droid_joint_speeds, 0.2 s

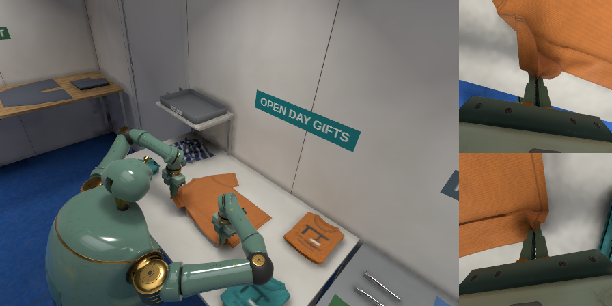R joints 115 39 -93 113 -115 110 36, 477 -147 48, -10 0 -99, 4 -100 0, 4. L joints -48 135 82 124 148 -108 -57, 428 163 116, -8 -1 -100, 18 -98 -1, 3. Torso joints 155. Base. Camera -9 -687 997, 56 61 -56, 76 -65 5

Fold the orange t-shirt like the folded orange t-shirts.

[-0.03, 0.02, 0.00, 0.08, -0.03, -0.03, 0.07, 0.99, -0.02, -0.04, -0.02, 0.17, -0.13, 0.10, 0.07, 0.99, 0.000, 0.000, 0.000, 0.00]
